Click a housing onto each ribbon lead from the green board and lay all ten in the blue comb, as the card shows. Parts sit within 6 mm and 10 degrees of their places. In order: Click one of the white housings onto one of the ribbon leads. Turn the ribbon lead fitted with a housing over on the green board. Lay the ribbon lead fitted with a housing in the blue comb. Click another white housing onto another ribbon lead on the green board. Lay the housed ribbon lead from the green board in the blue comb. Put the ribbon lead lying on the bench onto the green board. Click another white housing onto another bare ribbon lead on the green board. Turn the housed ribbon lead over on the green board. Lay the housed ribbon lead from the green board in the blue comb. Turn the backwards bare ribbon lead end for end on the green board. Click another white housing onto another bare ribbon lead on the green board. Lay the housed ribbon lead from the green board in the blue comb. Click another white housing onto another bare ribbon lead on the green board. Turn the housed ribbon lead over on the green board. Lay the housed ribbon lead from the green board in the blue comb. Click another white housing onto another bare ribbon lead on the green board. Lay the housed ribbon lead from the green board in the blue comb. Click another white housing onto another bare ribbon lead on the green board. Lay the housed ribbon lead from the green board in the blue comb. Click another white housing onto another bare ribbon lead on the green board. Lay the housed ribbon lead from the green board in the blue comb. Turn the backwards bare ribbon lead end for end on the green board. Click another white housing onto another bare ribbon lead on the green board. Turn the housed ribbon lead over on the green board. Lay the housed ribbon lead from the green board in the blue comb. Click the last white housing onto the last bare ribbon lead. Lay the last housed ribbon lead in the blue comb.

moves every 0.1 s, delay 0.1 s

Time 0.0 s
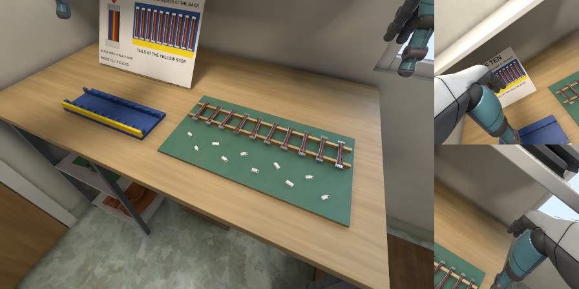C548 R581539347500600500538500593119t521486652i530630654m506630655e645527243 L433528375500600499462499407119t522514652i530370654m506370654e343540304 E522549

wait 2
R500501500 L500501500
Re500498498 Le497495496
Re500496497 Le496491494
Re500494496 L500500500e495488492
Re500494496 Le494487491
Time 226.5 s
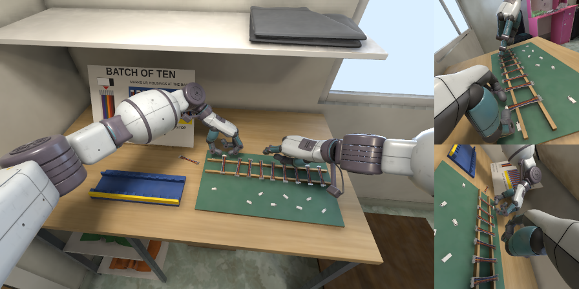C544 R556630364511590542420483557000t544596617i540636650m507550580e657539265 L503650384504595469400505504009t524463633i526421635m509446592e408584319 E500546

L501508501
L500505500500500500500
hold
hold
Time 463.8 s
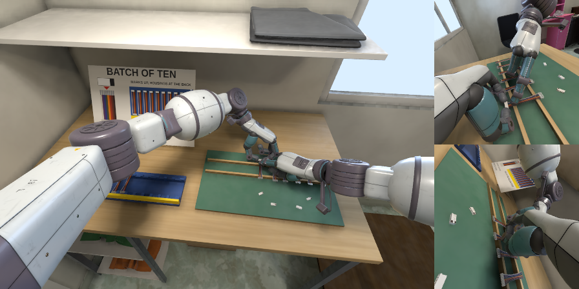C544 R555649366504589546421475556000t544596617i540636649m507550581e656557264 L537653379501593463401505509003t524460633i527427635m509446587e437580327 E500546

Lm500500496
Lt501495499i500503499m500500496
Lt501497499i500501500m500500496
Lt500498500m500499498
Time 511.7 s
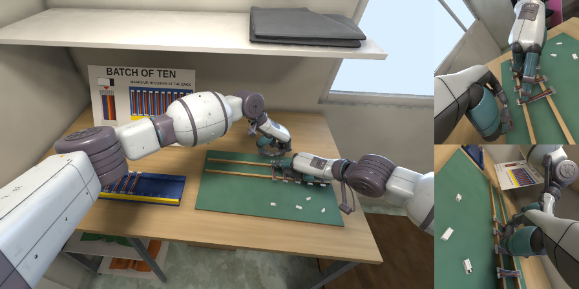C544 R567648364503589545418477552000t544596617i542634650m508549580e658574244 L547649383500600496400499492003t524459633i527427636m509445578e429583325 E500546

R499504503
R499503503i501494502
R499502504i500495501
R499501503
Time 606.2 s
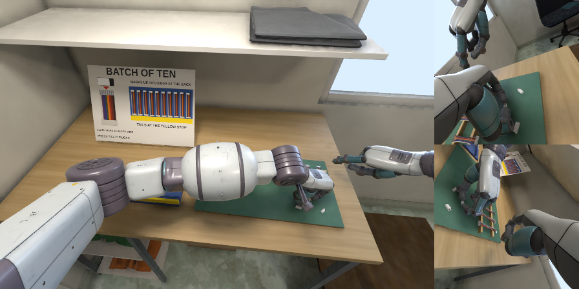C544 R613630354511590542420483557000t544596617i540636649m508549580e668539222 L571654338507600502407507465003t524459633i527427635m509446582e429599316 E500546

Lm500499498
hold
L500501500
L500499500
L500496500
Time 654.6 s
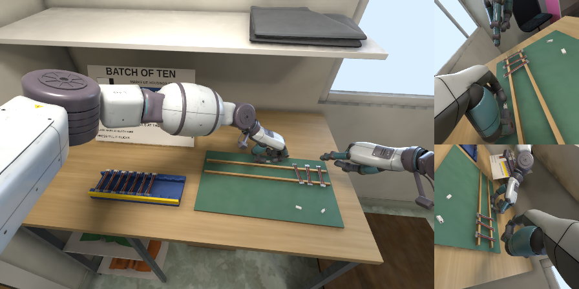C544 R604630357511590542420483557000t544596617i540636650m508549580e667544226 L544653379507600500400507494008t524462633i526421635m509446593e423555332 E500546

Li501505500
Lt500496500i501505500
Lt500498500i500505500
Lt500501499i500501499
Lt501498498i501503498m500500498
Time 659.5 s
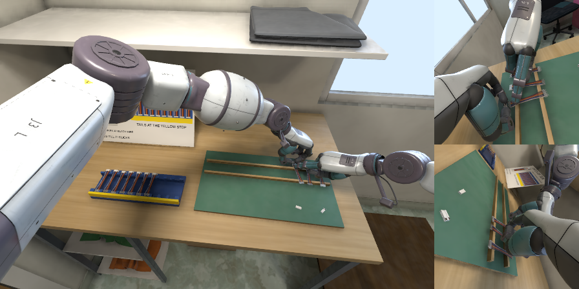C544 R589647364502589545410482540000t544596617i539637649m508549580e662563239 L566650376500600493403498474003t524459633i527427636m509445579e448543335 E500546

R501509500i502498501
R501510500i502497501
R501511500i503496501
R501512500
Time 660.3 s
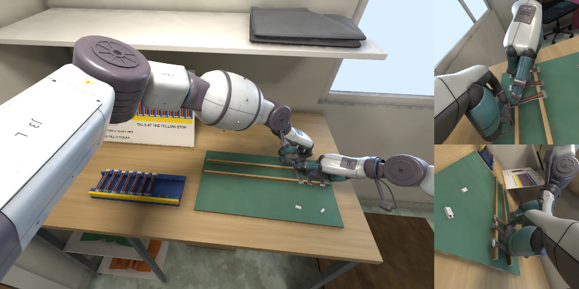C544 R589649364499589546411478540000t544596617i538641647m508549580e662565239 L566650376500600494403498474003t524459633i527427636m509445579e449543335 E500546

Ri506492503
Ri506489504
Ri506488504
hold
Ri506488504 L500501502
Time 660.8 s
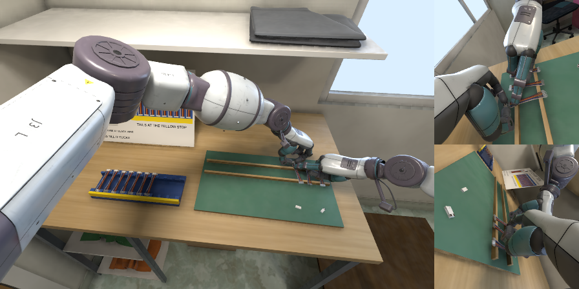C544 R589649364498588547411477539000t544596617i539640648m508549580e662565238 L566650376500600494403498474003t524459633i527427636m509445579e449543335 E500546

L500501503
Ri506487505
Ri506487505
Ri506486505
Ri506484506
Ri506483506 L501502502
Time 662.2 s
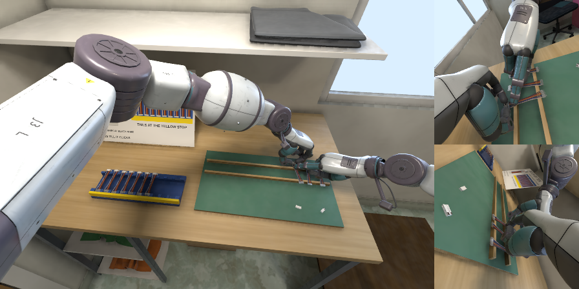C544 R590648366499588548411478539000t544596617i542639649m508549580e662565239 L566651376500600494403499475003t524459633i527427636m509445579e449543335 E500546

Ri502481505
Ri502480505 L501504502
Ri501480506
Ri501479506
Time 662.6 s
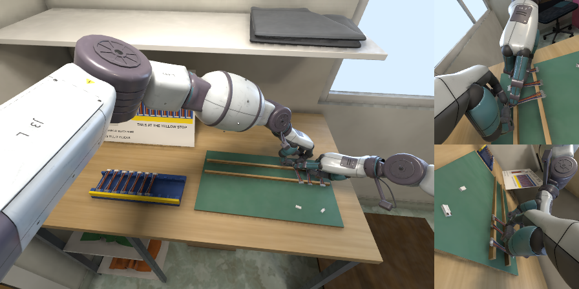C544 R589648366498588548411477539000t544596617i542638648m508549580e662565239 L566651376500600494403499475003t524459633i527427635m509445579e449543335 E500546

hold
L501502502
Ri501478506
Ri500478507 L502503502
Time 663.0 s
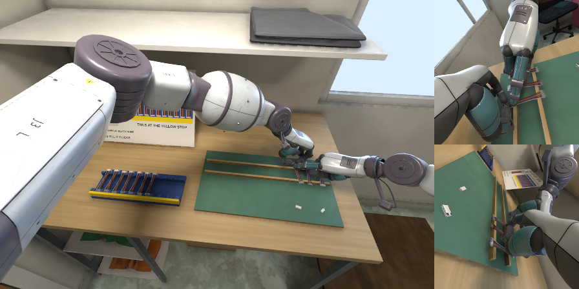C544 R589648366498588548411477539000t544596617i542638648m508549580e662565239 L566651376500600494403499475003t524459633i527427635m509445579e449543335 E500546

Ri500477507 L503503502
L503502502
Ri500477506 L503503502
L503503502500502500500
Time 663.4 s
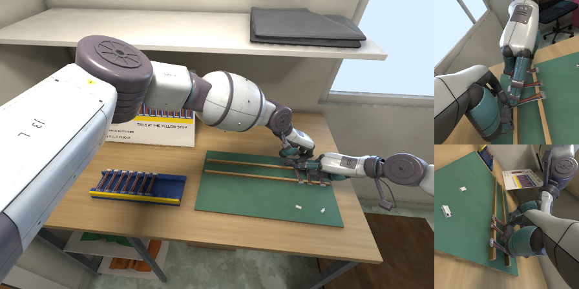C544 R589648366498588548410478539000t544596617i541637649m508549580e662565239 L567651376500600494403499475003t524460633i527427635m509445579e450543335 E500546

Ri500477506 L502502501500505500500
Ri500477506 L501502501499506500500t502492497i501506498m500499499
L500502501499507500500
Ri500476506 L500502502500506500500
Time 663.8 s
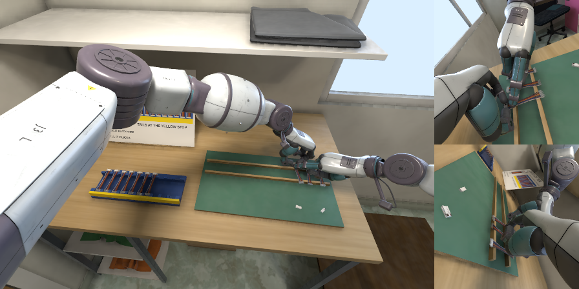C544 R589648366498588548410477538000t544596617i541637649m508549580e662565239 L567650375500600494402499482003t524459633i527427636m509444578e449548335 E500546

L501503502
L501503502
hold
hold
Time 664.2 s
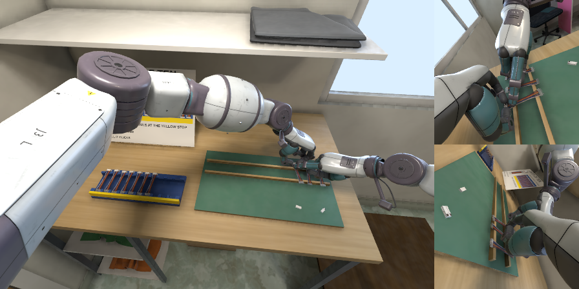C544 R589648366498588548410477538000t544596617i541637649m508549580e662565239 L567651375500600495401499485003t525459633i527427636m509444578e448549335 E500546

hold
Ri499475506 Lt501494497i501505497
Lt500498499i500502499
Lt500501500i500499500
hold
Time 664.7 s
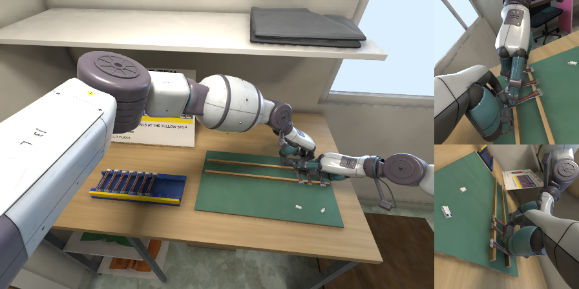C544 R589648366498588548410477538000t544596617i540637649m508549580e662565239 L567651375500600495401499485004t525460633i527427636m509444578e448549335 E500546

Ri500475507 Lt500502500i500499500
Li500498500
Lt500504500i500496500
Li499494500m500501505
Ri500475506 Lt500501500i499496500m500502509
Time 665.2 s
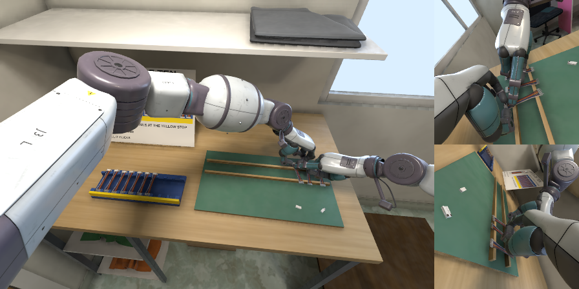C544 R589648366498588548410477538000t544596617i540637650m508549580e662565239 L567651375500600495401499485008t524463633i527424636m509444578e448549335 E500546

Lm500502509
Lm500500508
Li500500499m500499506
L501503503499499499500
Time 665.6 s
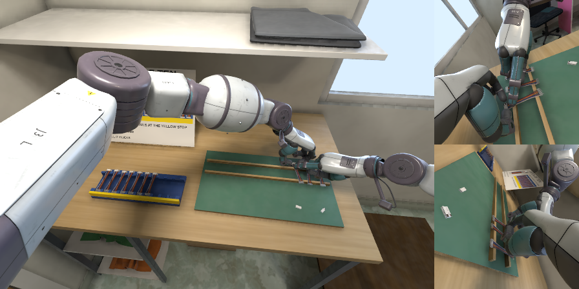C544 R589648366498588548410477538000t544596617i540636650m508549580e662565239 L567651375500600495401499485009t524463633i526421636m509446590e448549335 E500546

L501503507497496497500e497502500
L500504512496492495500e495505500
Ri500475505 L499504515495489494500
L499505513495489494500
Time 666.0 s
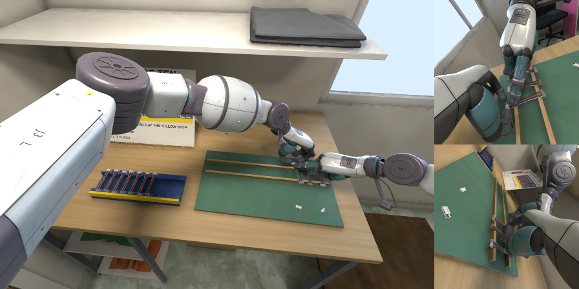C544 R589648366498588548410477538000t544596617i540636650m508549580e662565239 L567651378505599491403503477010t524463633i526421635m509445592e446551335 E500546

L500504509m500500501
L501503504499498499500
hold
hold
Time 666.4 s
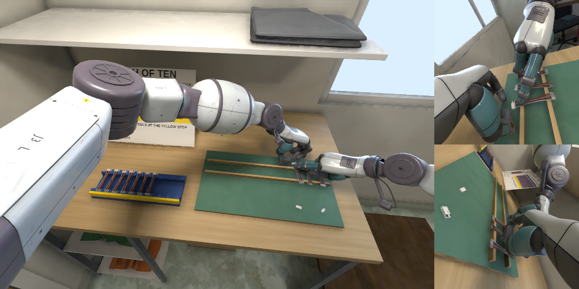C544 R589648366498588548410477538000t544596617i540636649m508549580e663565239 L567651380510599488405506470009t524463633i526421635m509445593e445552335 E500546

hold
hold
Ri500475506 L502503503
L502504502
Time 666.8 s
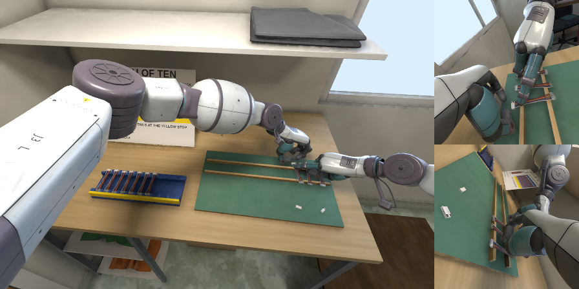C544 R589648366498588548410477538000t544596617i540636649m508549580e663565239 L567651380510599488405506470009t524463633i526421635m509445593e445553335 E500546

L502504502
Ri501475507
hold
hold
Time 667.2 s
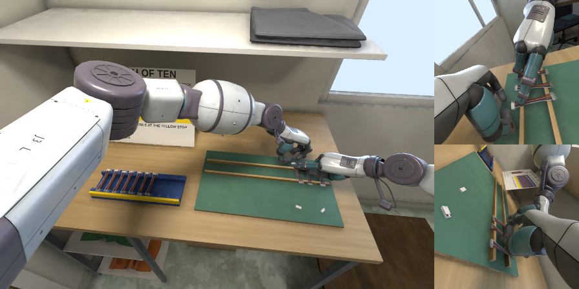C544 R589648366498588548410477538000t544596617i540636650m508549580e662565239 L567652380510599488405506470009t524463633i526421635m509445593e445553334 E500546

R502517499 L501503502t500497500i500503500
L500504502t500495500i501504500
R502518499 L500505502i501504500
Li501504500
R502519499 L501504502t500498500i500504500
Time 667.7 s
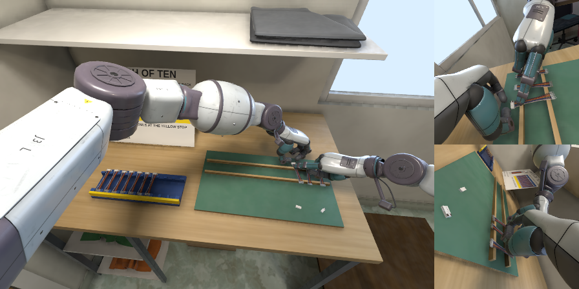C544 R589648366498588548411477538000t544596617i540637650m508549580e662565239 L567652380510599488405506470003t524458633i527425635m509445593e445553335 E500546

Ri500474506 L501504502t500498500i500504501
R501520499i500474506 L501505502t500497500i500504501
L501504502t499496500i500505500
Ri500473506 Lt500496500i501506500
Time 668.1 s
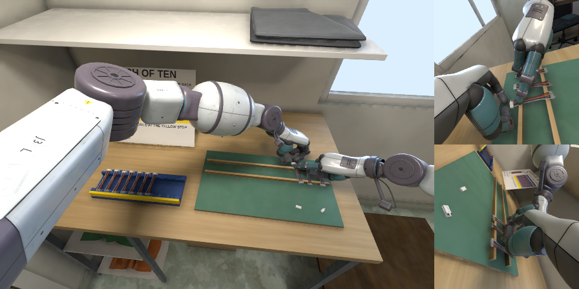C544 R589648366498588548411477539000t544596617i540638649m508549580e662566239 L567653380510599488405506470000t524456633i527430636m509445593e445554335 E500546

Lt500496500
Ri500471507 Lt500496500
Lt500496500
Ri499470507 Lt500499499i500502499m500500499
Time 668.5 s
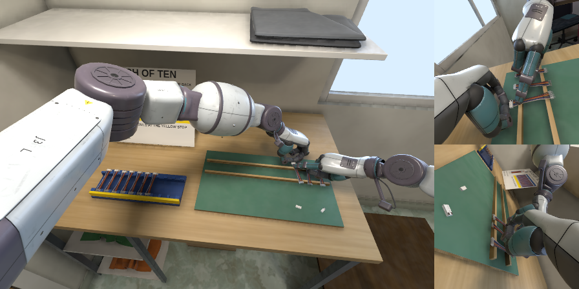C544 R590648366499588548411477539000t544596617i541639648m508549580e663566239 L567653380510599488405506470000t524451634i528434636m509445593e445554335 E500546

Ri499469507 Lt500499498i500503498m500500497
Lt500499498m500501496
Ri499468507 L501504503m500500496
Lm500500496
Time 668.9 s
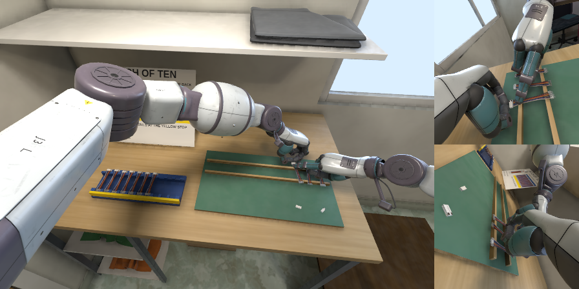C544 R590648366498588548411477539000t544596617i541638648m508549580e663566239 L567653380510599488405506470000t524452633i528435635m509446589e445554335 E500546

Ri499467508 Lm500500497
Lm500500498
Ri498467508
Ri498466508 Lm500500499
L502504503
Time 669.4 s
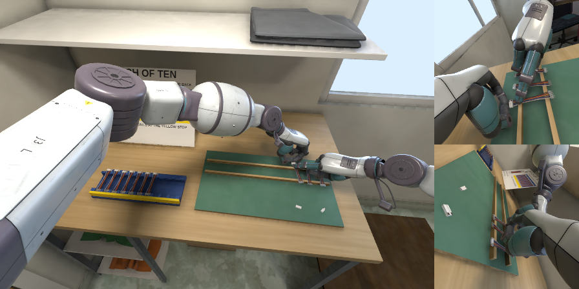C544 R590648366498588548411477539000t544596617i541638649m508549580e663566239 L567653380510599488405506470000t524452633i528435635m509445586e445554335 E500546

Ri498465507 L502504501
R500519500 L502505499
R500519501i498464507 L502504498
L502504498t501496498i501504498
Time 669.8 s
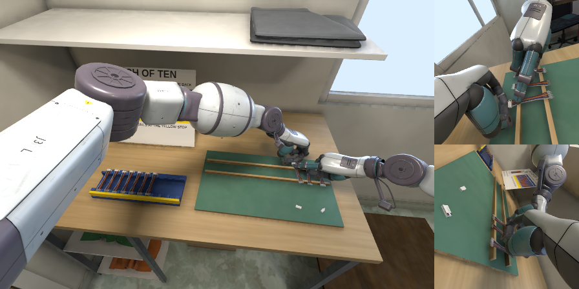C544 R590648366498588548411477539000t544596617i541637649m508549580e663566239 L567653379510599489405506470000t523452633i528435635m509446586e445554335 E500546

L502504499m500500497
R500520500i496464507 L503505499t502496498m500500496
L503504499500500500500t502495498i501505497
Li501506497m500499497
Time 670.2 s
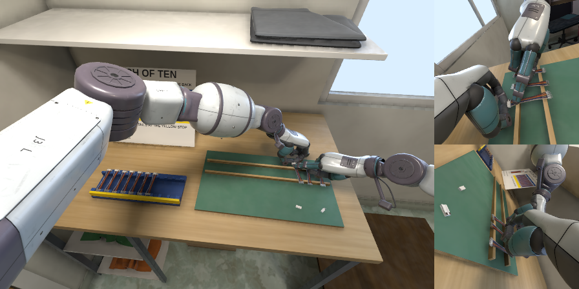C544 R590648366498588548411477539000t544596617i542637649m508549580e663566239 L567654379510599489405507469000t523450632i528435635m509445582e445554335 E500546

Ri495463507 Lt502494498m500499497
Li501507497
Ri494463507
R500520501 L503505498
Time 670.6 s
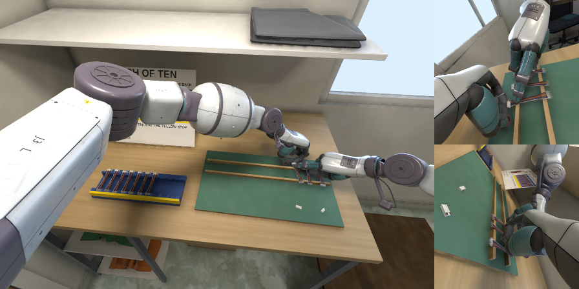C544 R590648366498588548411477539000t544596617i542638649m508549580e663566239 L567653379511599489405507469000t523450632i528435636m509444579e445553335 E500546

Ri494462507 L503505497
hold
R499520501
hold
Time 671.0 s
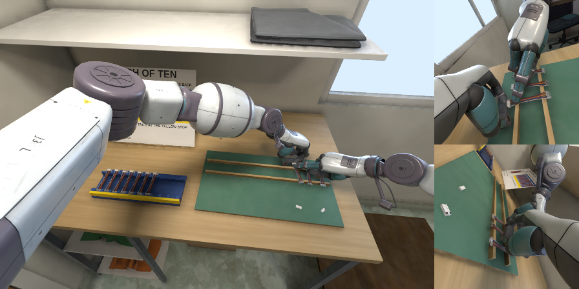C544 R590648366498588548411477539000t544596617i542638649m508549580e663567239 L567654378511599489405507469000t522450632i528435636m509444579e445553335 E500546

Ri493462508
R499520502
L504505497
R498519502i492461508
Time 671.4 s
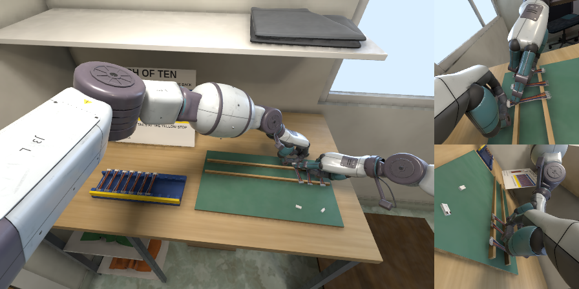C544 R590648367498588548411477539000t544596617i542639648m508549580e662567239 L567654378511599489405507469000t522450632i528435636m509444579e445553335 E500546

R498519502i492460508
hold
hold
R498519500 L503503501t503497498i501505497m500500501
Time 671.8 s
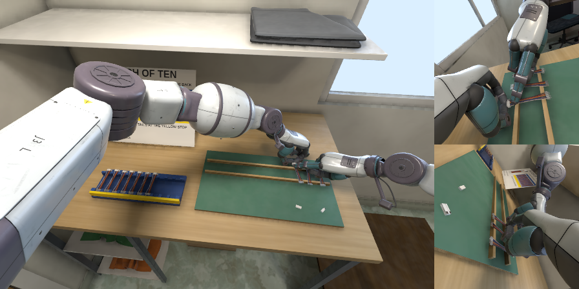C544 R590648367498588547411477539000t544596617i542639648m508549580e662567239 L567654378511599489405507469000t522450632i528435636m509444579e445553335 E500546

R498519497i492459507 L502502506t502503499i500497498m500501506
L502500508t502510500i499489499m500500507
L501499509499501500500t501512501i498486500m499502510
L502500508492509500500t500510501m499500509
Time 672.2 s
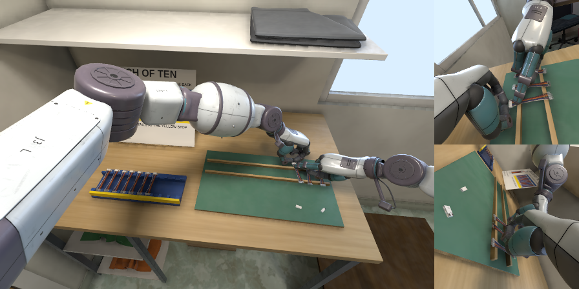C544 R589648366498588548411477539000t544596617i537637649m508549580e663566239 L567652380511599488405507470002t524458632i527426635m509446587e445554335 E500546

Ri497461507 L503504505485517499500t500505501e523544490
L505506501482520498500e537546486
L505504497488513498500e526529490
Ri498463507 L503505493e506515495
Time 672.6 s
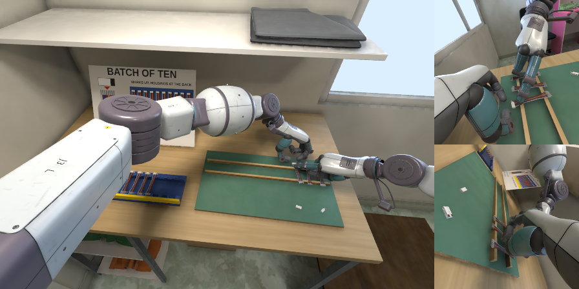C544 R589648366498588548411477538000t544596617i537637649m508549580e662566239 L568652378508594468401505490009t524463633i526420635m508445593e455570330 E500546

Ri499462507 L501503494
Ri499462507 L501503496
hold
Ri499464506
